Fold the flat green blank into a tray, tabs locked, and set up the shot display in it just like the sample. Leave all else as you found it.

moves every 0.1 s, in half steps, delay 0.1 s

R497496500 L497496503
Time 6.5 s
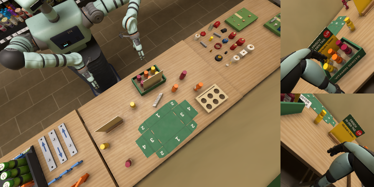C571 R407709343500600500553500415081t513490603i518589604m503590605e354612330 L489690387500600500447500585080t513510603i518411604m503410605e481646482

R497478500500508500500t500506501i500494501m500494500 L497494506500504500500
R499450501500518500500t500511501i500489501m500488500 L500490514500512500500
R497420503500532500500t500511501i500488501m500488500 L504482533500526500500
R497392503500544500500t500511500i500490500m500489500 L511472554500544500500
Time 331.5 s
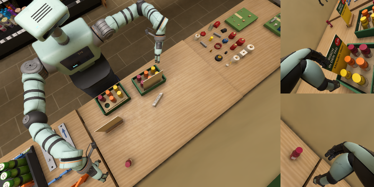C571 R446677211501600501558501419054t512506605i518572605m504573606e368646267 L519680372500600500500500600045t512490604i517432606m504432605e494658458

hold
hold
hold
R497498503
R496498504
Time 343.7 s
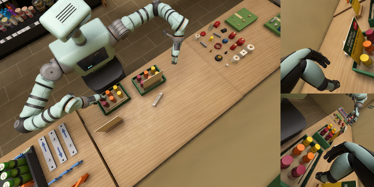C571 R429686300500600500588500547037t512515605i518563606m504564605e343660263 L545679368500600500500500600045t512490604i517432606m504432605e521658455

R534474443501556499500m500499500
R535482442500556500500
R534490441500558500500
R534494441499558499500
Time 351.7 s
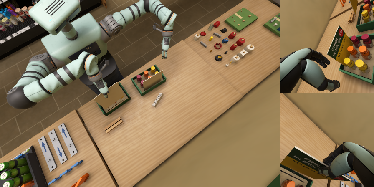C571 R448663307490599503538507408000t511527605i518538604m503543604e380613286 L531680379500600500500500600045t512490604i517432606m504432605e506658466

R513564513493514510500e555520518
R506574511496510507500e548534509
R501558507497506503500e530530501
R497536503500504500500
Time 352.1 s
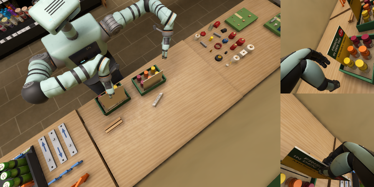C571 R451677309482598501527506404000t511527605i518538604m503543604e391615290 L531680379500600500500500600045t512490604i517432606m504432605e506658466

R496516501
hold
hold
hold
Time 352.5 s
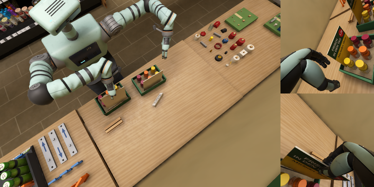C571 R451682310482598501525506403000t511527605i518538604m503543604e393618290 L531679379500600500500500600045t512490604i517432606m504432605e506658466

R499500501501502507500
R499504499503504511500
R499504499503504508500
R497504500
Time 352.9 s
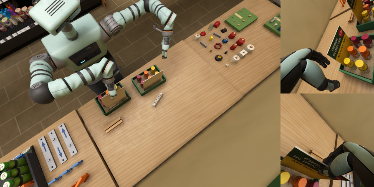C571 R451683310478597503524508403000t511527605i518538604m503543604e395618291 L531680379500600500500500600045t512490604i517432606m504432605e506658466

R494502500
R493500499
R492500497
R487500496
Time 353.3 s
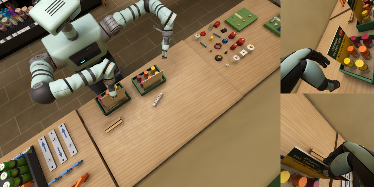C571 R451684310476597504523509403000t511527605i518538604m503543604e395619291 L531679379500600500500500600045t512490604i517432606m504432605e506658466

R484498493
R483496491
R483498491
R484498493
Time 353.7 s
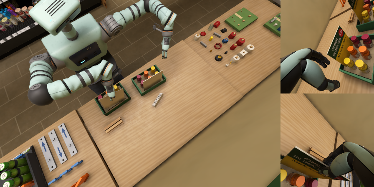C571 R448684308476597504523509403000t511527605i518538604m503543604e393618290 L531680379500600500500500600045t512490604i517432606m504432605e506658466

R484498493
R484498493
R490498493500494500500
R499500496500490500500
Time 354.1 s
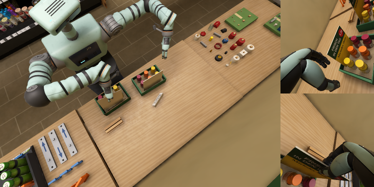C571 R445684306476597504523509403000t511527605i518538604m503543604e390618288 L531680379500600500500500600045t512490604i517432606m504432605e506658466

R506502500500488500500e504524490
R507502501500488500500
R506500500499492499500
hold
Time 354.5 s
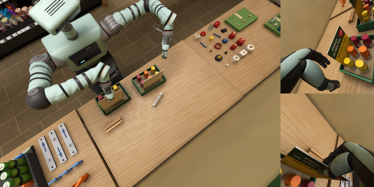C571 R446685306476597502531509405000t511527605i518538604m503543604e390622286 L531680379500600500500500600045t512490604i517432606m504432605e506658466

hold
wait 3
R496498501
hold
hold
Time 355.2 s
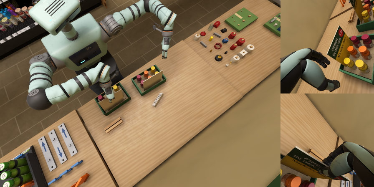C571 R447685306476597501532509406000t511527605i518538604m503543604e390622286 L531680379500600500500500600045t512490604i517432606m504432605e506658466

hold
R504500504501500499500
R510502510503500497500
R508504509504500496500
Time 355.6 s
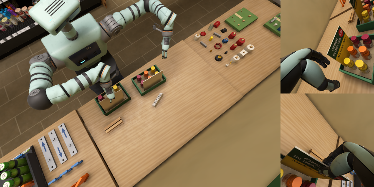C571 R448686307477597502532509406000t511527605i518538604m503543604e390622286 L531679379500600500500500600045t512490604i517432606m504432605e506658466

R504506504504500493500
R499504501504500493500
R494502497504500493500
R489502494506500492500
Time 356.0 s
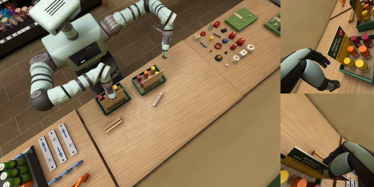C571 R449687307481598505532511406000t511527605i518538604m503543604e390625285 L531680379500600500500500600045t512490604i517432606m504432605e506658466

R483504491506500492500
R480506489506500492500
R482508490504500493500
R487512493504500496500
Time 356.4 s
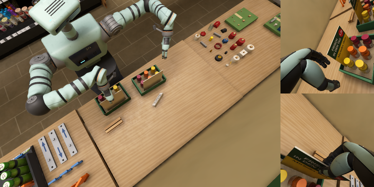C571 R446689305488599509533513407000t511527605i518538604m503543603e385628281 L531680379500600500500500600045t512490604i517432606m504432605e506658466

R493514496
R494514500
R496514501
hold
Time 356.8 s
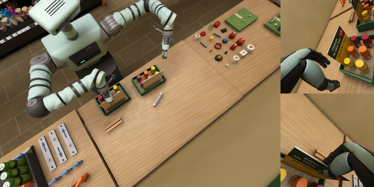C571 R445693305489599510533514407000t511527605i518538604m503543603e383631279 L531680379500600500500500600045t512490604i517432606m504432605e506658466

R497500500
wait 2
Rt501503500i500498500
R499494501t499500500i500501500m500499500
Rt500499500m500501500
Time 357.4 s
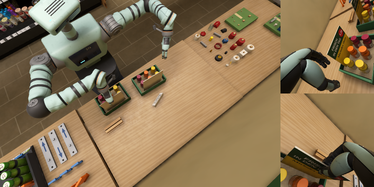C571 R445694305489599510533514407001t511527605i518538604m503543603e383631279 L531680379500600500500500600045t512490604i517432606m504432605e506658466

Rt500498500i500502501m500502500
Rt501498500i500502501m500503500
R494494500t500497500i500502501m500504500
R494482500t501494499i500512501m500510501
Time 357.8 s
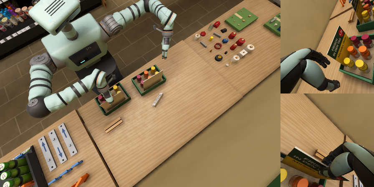C571 R446693305489599510533514407005t511525606i518541605m503544604e383631279 L531680379500600500500500600045t512490604i517432606m504432605e506658466

R496462499t501490499i500518501m500514501e493486501
R484428490497500497500t501486499i500522500m500515501e473464501 Le503496500
R463404477496500496500t501484499i500521499m500516501e443444500
R431426456494500494500t501483500i500521499m500518501e410466486
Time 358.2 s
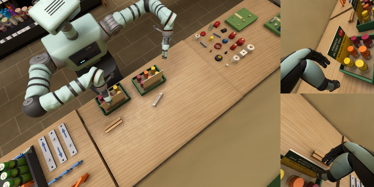C571 R444685303490599509534512407029t512516605i518556606m503558605e380626279 L531680379500600500500500600045t512490604i517432606m504432605e506658466

R404462435493500493500t500487500i500516500m500517501e377500473
R393484423496500493500t500493500i500510500m500511500e361520477
R388490422494500494500t500499500e352526490
R390492423494500494500e346530507
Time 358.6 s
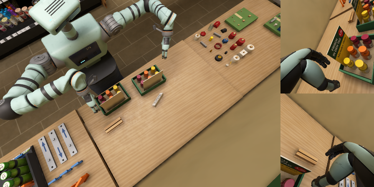C571 R426674291495600506534507406066t512499605i518578606m503577606e354624275 L531680379500600500500500600045t512490604i517432606m504432605e506658466

R393492429494500494500e353532525
R411492442493502496500e385518535
R438494457e421508531
R469496477499500499500
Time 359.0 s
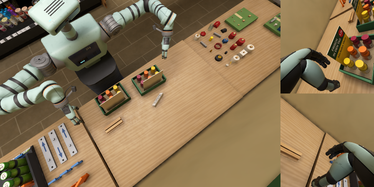C571 R404673276500600501534501406066t513500605i518579606m503579605e323629280 L530679379500600500500500600045t512490604i517432606m504432605e506658466

R490498493
hold
hold
hold
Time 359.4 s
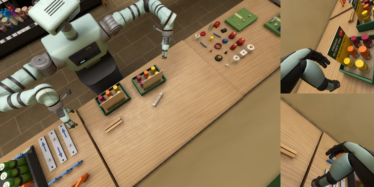C571 R400673273501600500534500406066t513500605i518579606m503579605e317630283 L531680379500600500500500600045t512490604i517432606m504432605e506658466

hold
hold
hold
hold
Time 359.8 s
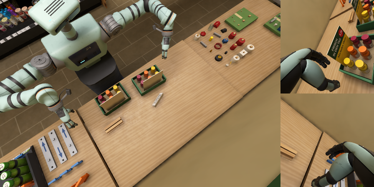C571 R400673273501600500534500406066t513500605i518579606m503579605e317630283 L531679379500600500500500600045t512490604i517432606m504432605e506658466

hold
hold
hold
hold
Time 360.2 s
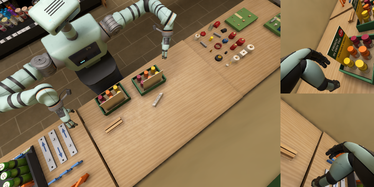C571 R400673273501600500534500406066t513500605i518579606m503579605e317630283 L531679379500600500500500600045t512490604i517432606m504432605e506658466

hold
hold
hold
hold
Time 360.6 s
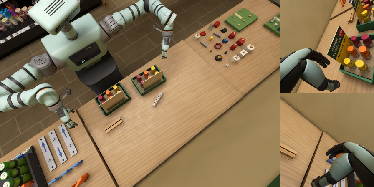C571 R400673273501600500534500406066t513500605i518579606m503579605e317630283 L531679379500600500500500600045t512490604i517432606m504432605e506658466

done
